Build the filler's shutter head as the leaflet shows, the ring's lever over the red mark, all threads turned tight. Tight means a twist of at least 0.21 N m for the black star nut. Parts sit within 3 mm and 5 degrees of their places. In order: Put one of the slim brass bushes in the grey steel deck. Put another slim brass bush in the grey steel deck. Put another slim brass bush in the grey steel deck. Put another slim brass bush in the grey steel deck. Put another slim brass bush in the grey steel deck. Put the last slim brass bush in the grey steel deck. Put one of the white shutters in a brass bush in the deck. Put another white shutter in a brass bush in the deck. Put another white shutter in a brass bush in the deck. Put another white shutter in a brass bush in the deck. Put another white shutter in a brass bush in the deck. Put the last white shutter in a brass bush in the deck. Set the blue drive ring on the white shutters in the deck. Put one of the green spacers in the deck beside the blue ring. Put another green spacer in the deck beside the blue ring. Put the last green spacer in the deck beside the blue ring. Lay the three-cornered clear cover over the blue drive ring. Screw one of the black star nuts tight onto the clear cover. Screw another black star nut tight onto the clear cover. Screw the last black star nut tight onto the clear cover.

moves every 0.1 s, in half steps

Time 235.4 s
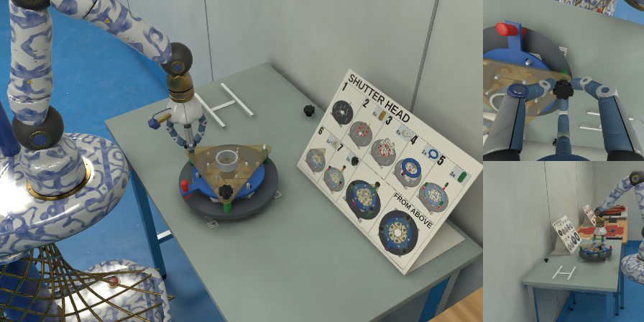C543 R456719501500600500490500600027t500478646i519511646m481511647e395605489

R498498499500620500500
R498498499502620501500
R498498499502622501500
R500498500502622501500
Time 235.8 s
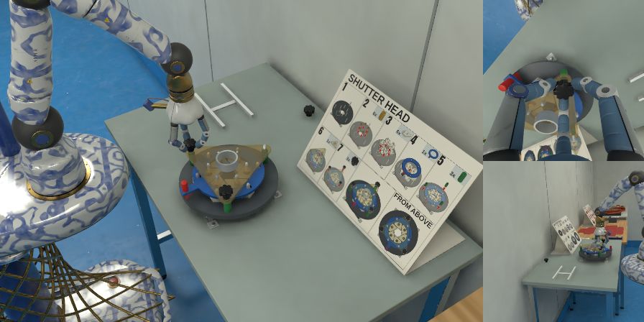C543 R456719501500600500571500570027t500479646i519511646m481511647e395605490

R500498500502620501500
R500498500500622500500
R500498500500622500500
R500498500500622500500
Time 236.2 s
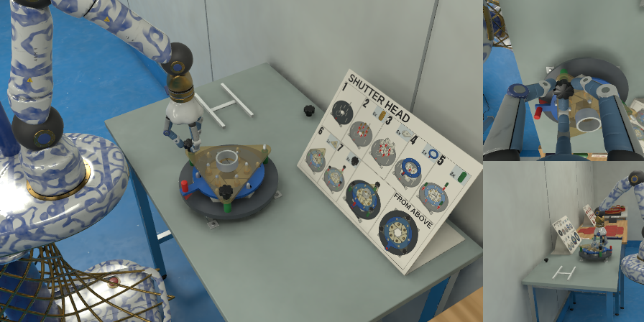C543 R456719501500600500599500489027t500479646i519511646m482511646e395605491

R500498500500622500500
R500498500500620500500
R500498500501620498500e496500513
R500498500501622498500
